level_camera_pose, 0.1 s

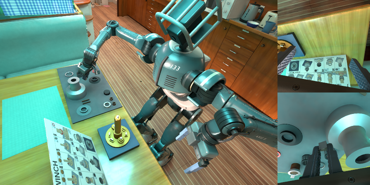R -306 653 817, -31 94 14, -41 0 -91, 15. L 209 519 250, -34 94 -1, 6 1 -100, 110. Base. Camera 772, 6 68 73, 100 -9 0
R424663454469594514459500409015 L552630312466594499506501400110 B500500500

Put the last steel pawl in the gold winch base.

R429661438466594507479500402000
